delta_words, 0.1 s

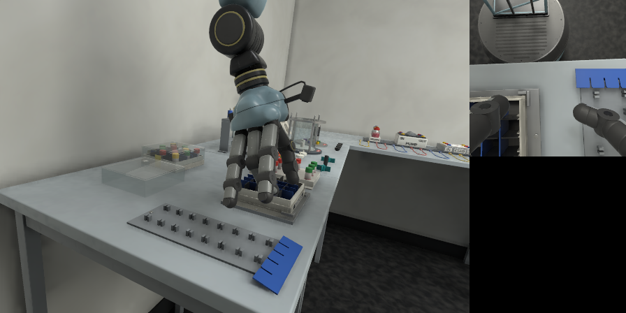R 99 150 454, 37 91 -19, -52 4 -86, 74, tips 0 -58 176, 30 124 157, 0 39 169, -30 125 156. Camera 235, 2 23 97, 100 -9 0

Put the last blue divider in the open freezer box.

R left 1 near 22 tipaway 3 ccw 17 tipleft 4 close 11t500509499i500501499m500496493r500500500
